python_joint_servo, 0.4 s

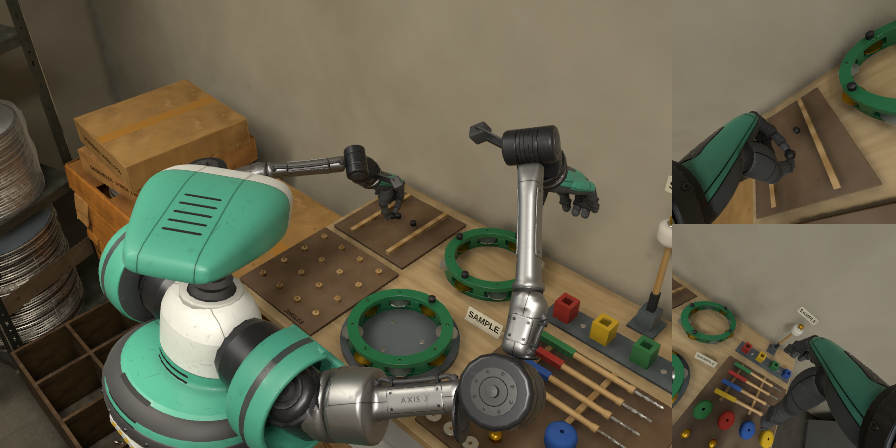R joints 132 59 -75 89 -94 98 -151, 535 -307 417, 0 0 -100, 100 0 0, 96, tips 15 -12 123, 21 106 124, 4 106 125, -13 107 122, -28 104 102. L joints 98 41 -86 78 58 -64 50, 698 217 89, 1 0 -100, -99 -12 -1, 4, tips 15 -33 125, 16 -60 125, 7 -44 68, -10 -41 60, -22 -40 55. Torso joints 173. Base. Camera -286 -774 1107, 50 62 -60, 74 -67 -6
right.servo_j([2.300, 1.025, -1.304, 1.554, -1.643, 1.719, -2.627])
right.gripper.move(0.096)
right.move_thumb(0.015, -0.012, 0.123)
right.move_index(0.021, 0.106, 0.124)
right.move_middle(0.004, 0.106, 0.125)
right.move_ring(-0.013, 0.107, 0.122)
right.move_little(-0.028, 0.104, 0.102)
left.servo_j([1.705, 0.719, -1.504, 1.361, 1.020, -1.113, 0.876])
left.gripper.move(0.004)
left.move_thumb(0.015, -0.033, 0.125)
left.move_index(0.016, -0.060, 0.125)
left.move_middle(0.007, -0.044, 0.068)
left.move_ring(-0.010, -0.041, 0.060)
left.move_little(-0.022, -0.040, 0.055)
torso.move(0.173)
base.move(0.000, 0.000, 0.000)

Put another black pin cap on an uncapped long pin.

right.servo_j([2.298, 1.027, -1.304, 1.556, -1.643, 1.717, -2.627])
left.servo_j([1.699, 0.689, -1.508, 1.619, 0.937, -1.245, 1.088])
left.gripper.move(0.000)
left.move_thumb(0.016, -0.039, 0.123)
left.move_index(0.016, -0.054, 0.124)
left.move_middle(0.007, -0.045, 0.066)
left.move_ring(-0.010, -0.042, 0.059)
left.move_little(-0.022, -0.040, 0.054)
